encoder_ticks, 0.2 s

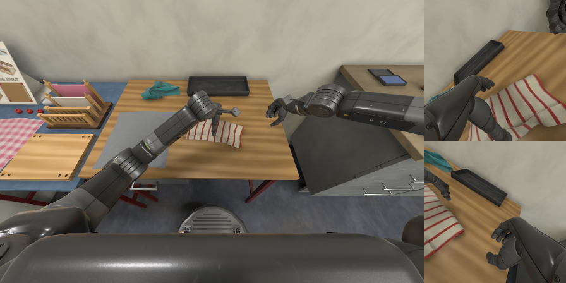R joints 107 63 -121 111 -118 37 -118, 496 -255 898, -2 21 -98, 100 9 0, 33, tips 15 23 124, 21 71 126, 4 71 126, -13 71 121, -28 72 109. L joints 48 11 -52 98 19 -86 45, 510 -22 861, 0 -7 -100, -98 22 -2, 96, tips 15 17 120, 21 -108 123, 4 -109 124, -13 -109 121, -28 -106 101. Torso joints 281. Base. Head 0 54. Camera 89 -2 1358, 54 0 -84, 0 -100 0
3264,2770,666,3313,711,2474,701,33,15,23,124,21,71,126,4,71,126,-13,71,121,-28,72,109,2591,2172,1454,3163,2270,1075,2560,96,15,17,120,21,-108,123,4,-109,124,-13,-109,121,-28,-106,101,281,0,0,2048,2048,2666

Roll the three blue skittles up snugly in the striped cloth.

3264,2770,666,3313,711,2474,701,33,15,22,124,21,71,126,4,71,126,-13,71,121,-28,73,109,2582,2173,1450,3152,2262,1093,2559,96,15,15,121,21,-107,124,4,-108,124,-13,-109,121,-28,-107,101,281,0,0,2048,2048,2666
